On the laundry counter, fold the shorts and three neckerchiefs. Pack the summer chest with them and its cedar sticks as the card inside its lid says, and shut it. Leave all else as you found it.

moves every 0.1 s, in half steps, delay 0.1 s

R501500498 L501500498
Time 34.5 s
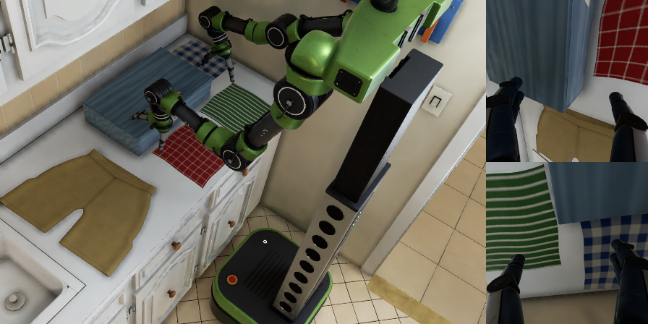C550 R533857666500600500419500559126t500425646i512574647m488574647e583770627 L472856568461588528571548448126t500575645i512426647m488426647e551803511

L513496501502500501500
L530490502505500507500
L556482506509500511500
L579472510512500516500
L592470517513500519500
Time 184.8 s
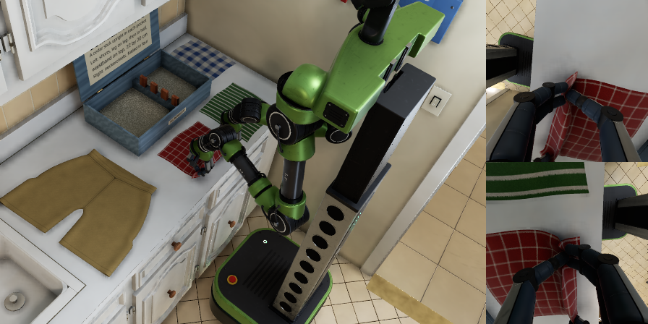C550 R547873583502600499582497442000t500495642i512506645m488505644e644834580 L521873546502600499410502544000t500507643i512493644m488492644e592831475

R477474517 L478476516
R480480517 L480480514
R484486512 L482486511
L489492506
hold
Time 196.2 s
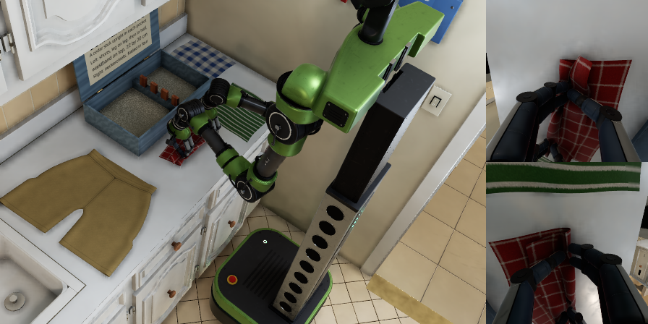C550 R530879596520597486580475445004t500489645i512510646m488510646e618830583 L507879567522597489415525546000t500509645i512494646m488494647e568832502

R518502489 L520502486
R515500489 L516502488
R512500492 L514502491t500502500i500496500m500496500
Lm500495500
Lm500495500
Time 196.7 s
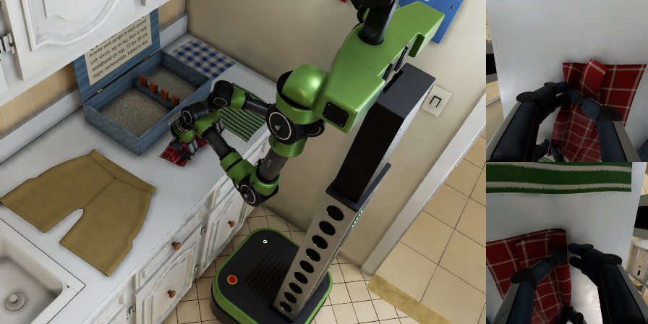C550 R533879594520597486580475445004t500489645i512510646m488510647e621831583 L510879564522597488415525546000t500510645i512493646m488493646e570833500

R501502498 Lm500498500
hold
R501500498t500497500i500503500m500503500 L501500498t500504500i500496500m500497500
R501492498 L501494498
R503486500502500501500t500495500i500505500m500505500 L501486498502500501500t500506500i500494500m500495500
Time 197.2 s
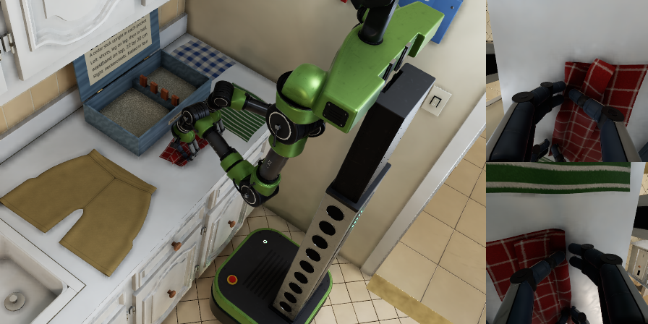C550 R533878594520597486580475445007t500487645i512512646m488512646e621831583 L510879564522597488415525546008t500513645i512488646m488488646e570833500

R503482500505500507500t500495500i500505500m500505500 L503482497505500507500m500496500
R503482500508500512500i500505500m500505500 L502480494507502514500t500504500i500496500m500496500
R504484498514498520500t500497500 L500482484510502522500
R506488500517498523500 L500488476513502525500i500498500m500498500
R506492500516498522500 L498492472513502525500
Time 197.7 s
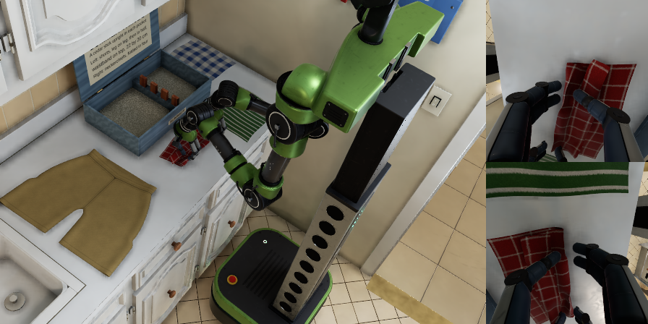C550 R533875594510599493582488444018t500482645i512518646m488517647e627832582 L510875562511599494413513548018t500518645i512483646m488483646e575833494

R504496501513498519500 L498496475510502519500
hold
L500502494503500505500
hold
hold
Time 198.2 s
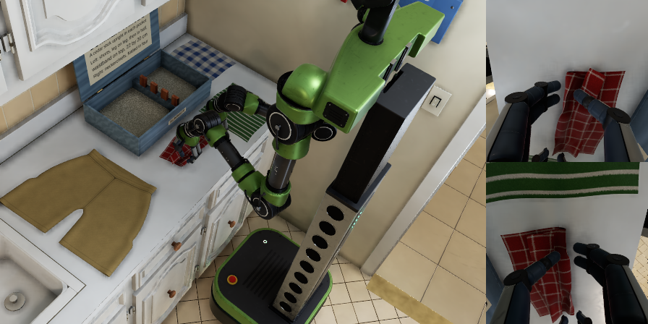C550 R533874594502600498583498444019t500481645i512518646m488518647e632833581 L509874559502600498413503549019t500519645i512482646m488482646e580834489

hold
R502512501 L502512501
R502522501 L502522501
R502530504 L503530503
R502530504 L503530503
R502522501 L503522503
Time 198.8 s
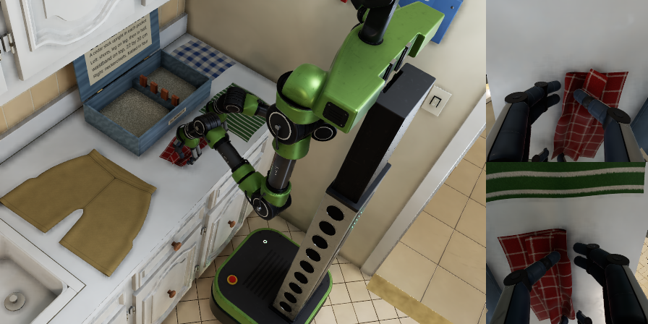C550 R533877595502600498583497444019t500481645i512518646m488518647e632833581 L509877560502600499413503549019t500519645i512482646m488482646e580833488

hold
hold
hold
hold
R502504501 L501504498
R502506501 L501506498
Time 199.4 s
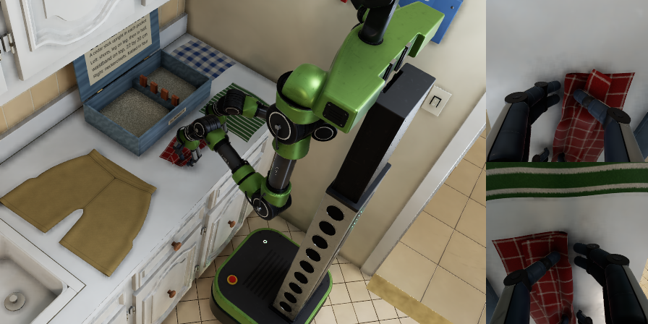C550 R533879595502600498583497444019t500481645i512518646m488518647e632833581 L509879560502600499413503549019t500519645i512482646m488482646e580833488

R503508500 L501510498
R501508498 L500510500
R501510498 L501510498
L501512498t500501501
Lt500502501
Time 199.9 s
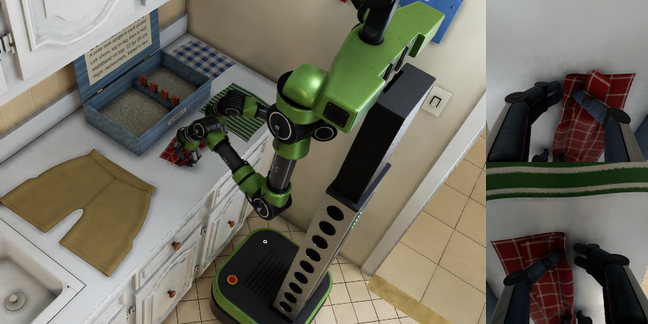C550 R533880595501600499583498444018t500482645i512518646m488518647e632833581 L509880560501600499413502549018t500517644i512482646m488482646e581833488

Rt500501500i500498500m500498500 Lt500500501i500502500m500502500
Rt500504499i500497499m500496499 L504510498t500498500i500503499m500504499
Rt500501500i500498500m500499500 Lt500500501i500502500m500502500
Rt500505499i500496499m500496499 L504508498t500496499i500504499m500504499
Rt500500502i500499501m500499501 Lt500500502i500501501m500501501
Rt500503499i500498499m500497499 Lt500497499i500502499m500503499
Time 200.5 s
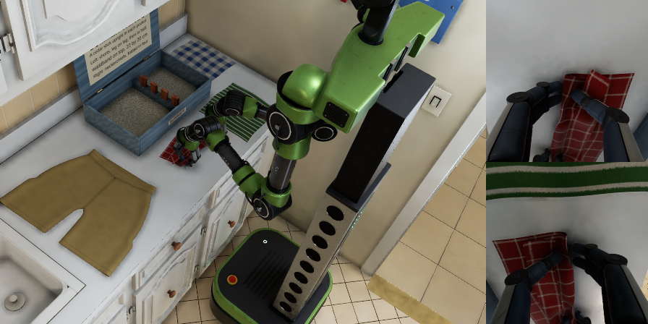C550 R533880595501600499583498444011t500486644i512514646m488514646e633833581 L509880560501600499413502549011t500514644i512486646m488486646e581833488

Rt500511496i500491497m500490497 L503508497t500489496i500509497m500510497
Rt500502499i500498499m500497499 L503510497t500481491i500516494m500517493
R501506498t500505498i500495499m500495498 Lt500485493i500513495m500513495
R501504498t500505499i500495499m500495499 Lt500494498i500507498m500507498
R501506498t500503499i500497499m500497499 L501504498t500498501i500503500m500503500
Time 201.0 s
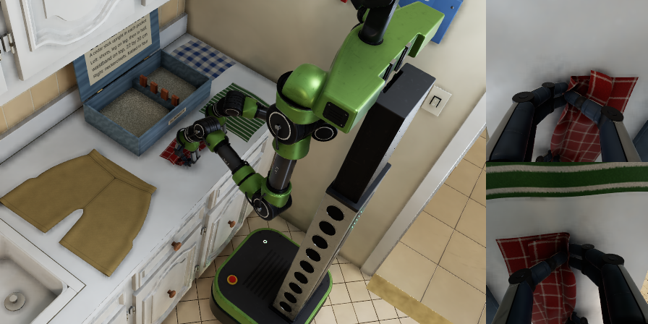C550 R533881595502600498583498444000t500492642i512509644m488508644e633833581 L509881560502600499413502549000t500505640i512493643m488494643e581834488

Rt500501501i500499500m500499500 L501506498t500501502i500500501m500501501
Rt500498502i500501501m500500501 L501508498t500502502i500499501m500499501
R500506500t500497502i500502501m500501501 Lt500503502
R500508500t500498502i500500501 Li500499501m500499501
Rt500499501m500499500 Lt500504502i500498501m500498501
Rt500500501i500498500m500498500 Lt500507503i500496502m500496502
R503508500t500506498i500493498m500494498 Lt500502502i500499501m500500501
Rt500509496i500491497m500491497 Lt500497499i500503499m500503499
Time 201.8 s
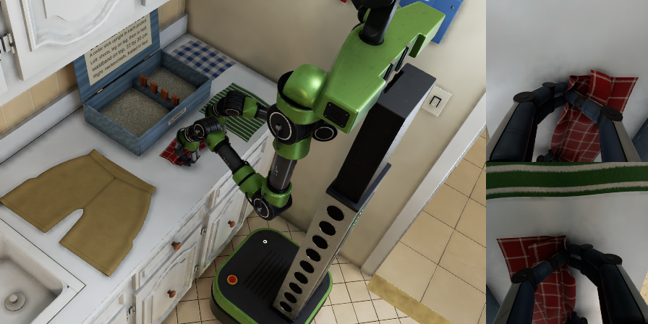C550 R533881595502600498583498444000t500493643i512509645m488508645e632833581 L509881560502600499413502549000t500507642i512493645m488494645e581833488

R502506501 Lt500494498i500506498m500506498
R500506500t500511495i500491496m500489496 Lt500491496i500509496m500509496
Rt500519488i500484491m500482491 Lt500483490i500515492m500516492
R500508500t500523486i500481490m500480489 L500508500t500478486i500519490m500520490
Rt500522486m500480489 Li500519490
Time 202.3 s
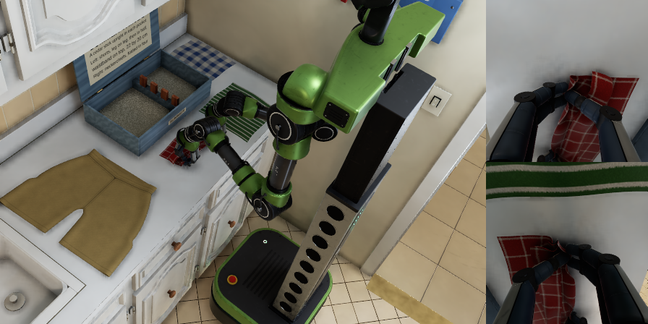C550 R533881595502600498583498444000t500495642i512506644m488506644e633833581 L509881560502600499413502549000t500505641i512494644m488495644e581833488

R500506500t500522486i500481490 Lm500519490
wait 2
R500494500 L500498500
R499480502 L500486500
R496458505 L497466503
R493442508 L496450505
R489434509 L492444506
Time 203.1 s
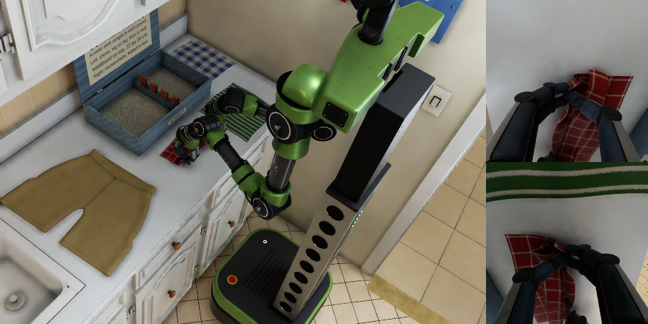C550 R533875596502600498583498444000t500495642i512506644m488505644e631833581 L509876560502600499413503549000t500504641i512495644m488495644e580834489

R486434509 L489444506
R482436511 L485444508
R480436514 L484444510
R480436514 L481444510
R478436516502500501500 L479446511
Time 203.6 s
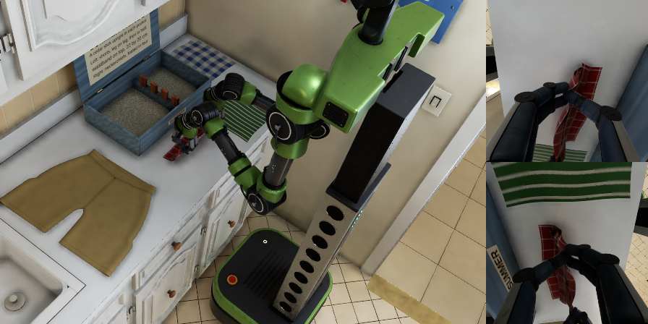C550 R528860598502600498583498444000t500496641i512505644m488505644e624832582 L505863562502600499413502549000t500504641i512495644m488495644e575833494

R477438514 L479446511
R477440514503500503500 L479446511502500501500
R478448513 L479446511
R485462511 L480448514500500503500
R491478508 L482456514500500503500
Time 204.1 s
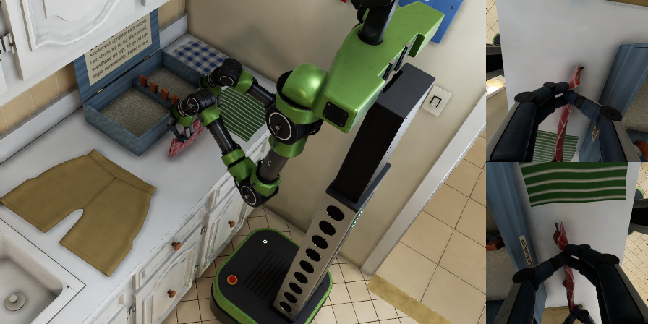C550 R523848602500600500583500444000t500496641i512505644m488505644e615829583 L500851565501600499413501549000t500504641i512495644m488495644e569833501

L486468509500500503500
R500498500502502501500 L493482505
hold
hold
hold
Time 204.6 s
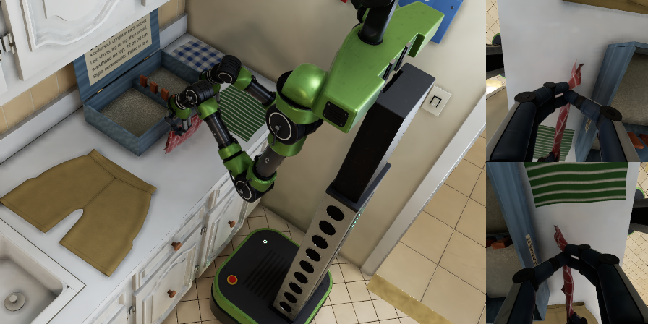C550 R523846602500600500582500443000t500496641i512505644m488505644e614829583 L498847566500600499413500549000t500504641i512495644m488495644e566832503

hold
hold
L501500498
hold
hold
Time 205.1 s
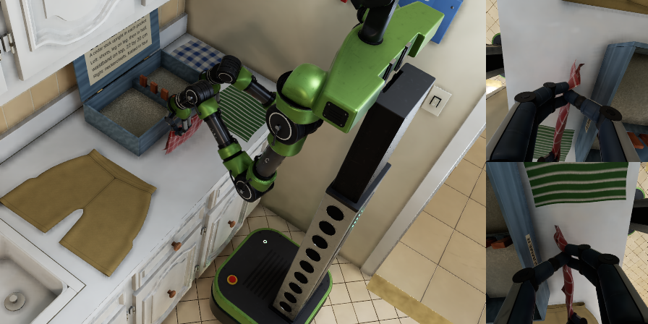C550 R523847602500600500582500443000t500496641i512505644m488505644e614829583 L498847566500600499413500549000t500504641i512495644m488495644e566832503

hold
hold
hold
hold
hold
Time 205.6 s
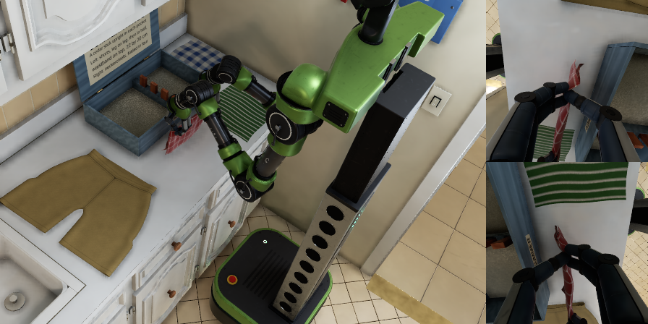C550 R523847602500600500582500443000t500496642i512505644m488505644e614829583 L498847566500600499413500549000t500504641i512495644m488495644e566832503

hold
hold
hold
hold
hold
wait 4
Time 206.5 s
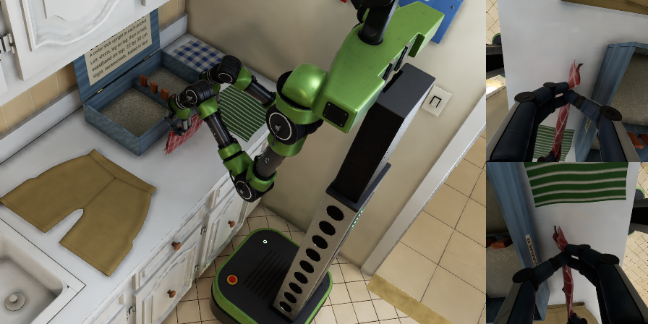C550 R523847602500600500582500443000t500496642i512505644m488505644e614829583 L498847566500600499413500549000t500504641i512495644m488495644e566832503

hold
hold
hold
hold
hold
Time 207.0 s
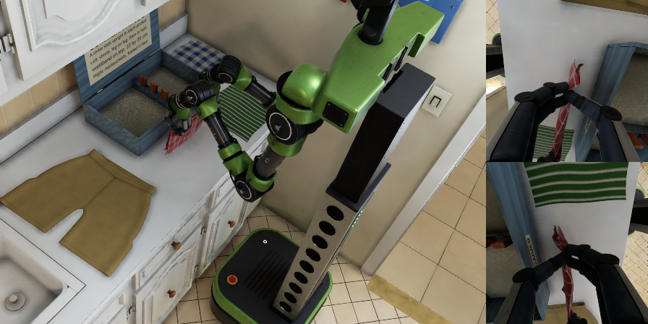C550 R523847602500600500582500443000t500496642i512505644m488505644e614829583 L498847566500600499413500549000t500504641i512495644m488495644e566832503

hold
hold
hold
hold
hold
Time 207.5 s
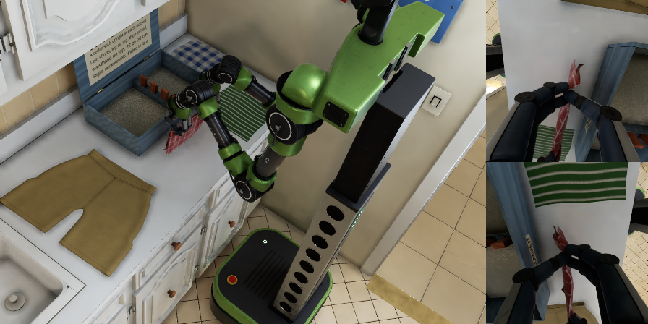C550 R523847602500600500582500443000t500496642i512505644m488505644e614829583 L498847566500600499413500549000t500504641i512495644m488495644e566832503

hold
hold
hold
hold
hold
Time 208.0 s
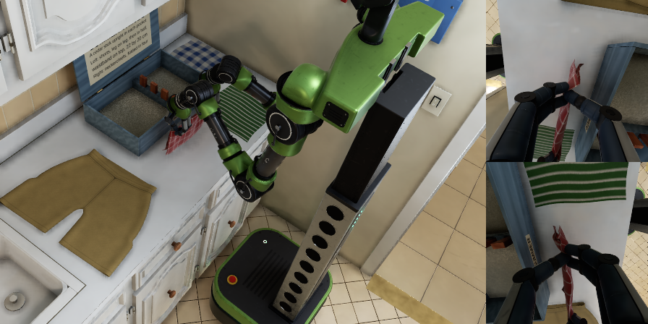C550 R523847602500600500582500443000t500496642i512505644m488505644e614829583 L498847566500600499413500549000t500504641i512495644m488495644e566832503

hold
hold
hold
hold
hold
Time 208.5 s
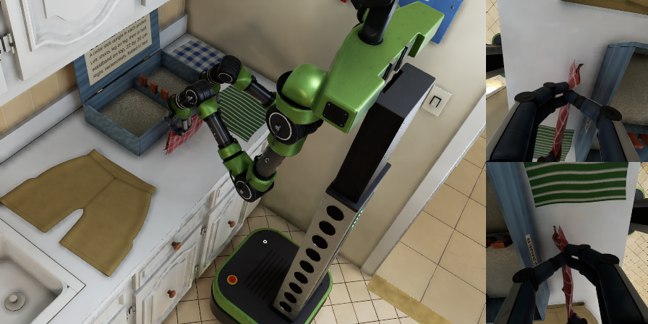C550 R523847602500600500582500443000t500496642i512505644m488505644e614829583 L498847566500600499413500549000t500504641i512495644m488495644e566832503

hold
hold
hold
hold
hold
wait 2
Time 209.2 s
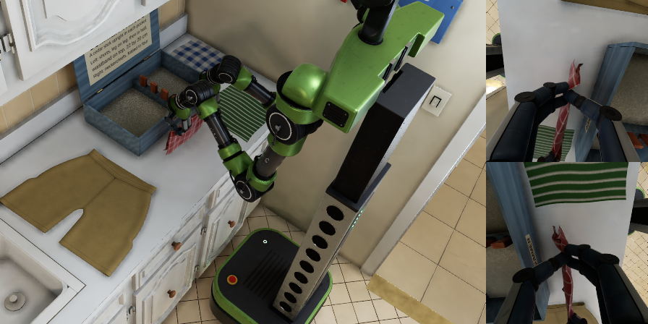C550 R523847602500600500582500443000t500496642i512505644m488505644e614829583 L498847566500600499413500549000t500504641i512495644m488495644e566832503

hold
hold
hold
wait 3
R504508498502500501500 L504508498503500503500
R505518497505500504500 L505518497503500505500
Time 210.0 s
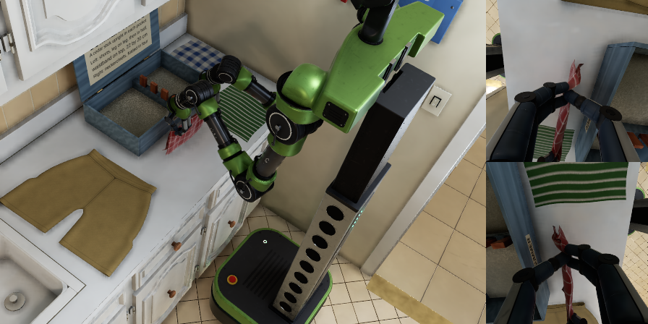C550 R523847602500600500582500443000t500496642i512505644m488505644e615829583 L498847566500600500413500549000t500504641i512495644m488495644e566832503

R510528495506500508500 L509530492505500510500
R512536492506500511500 L512536489506500511500
R516540490508500512500 L515540489507500514500
R516542488508500512500 L516540488508500515500
R518540486508500512500 L519540487508500512500
